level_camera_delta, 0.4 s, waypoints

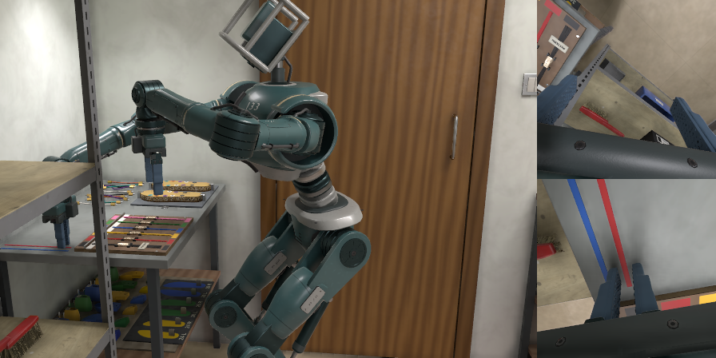R -565 566 1462, 1 100 0, 12 0 99, 15. L -270 351 1288, 0 100 0, 34 0 -94, 110. Base. Camera 582, 0 26 97, 100 0 0

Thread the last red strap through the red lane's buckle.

R500506500500500500492 B500500500
